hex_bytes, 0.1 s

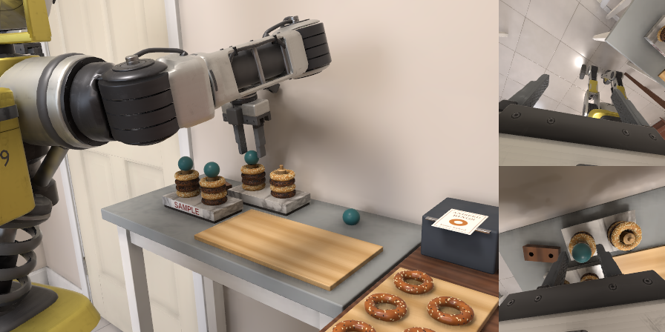R -10 271 1068, 10 99 10, 71 0 -70, 50. L -496 93 1011, 0 100 0, 92 0 -39, 110. Base. Camera 1233, -2 28 96, 100 6 0

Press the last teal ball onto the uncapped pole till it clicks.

81A8B67538008008008BB800800800800800800000800800800
